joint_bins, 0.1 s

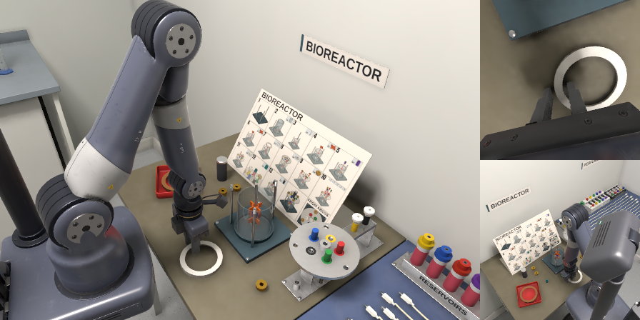R joints -13 43 130 0 7 4, 293 55 15, 0 0 -100, 17 -99 0, 27. Torso joints 577. Base. Camera 132 -557 772, 35 72 -60, 91 -42 2

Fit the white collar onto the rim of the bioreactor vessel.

128 128 128 127 128 129 22 128 128 128 128
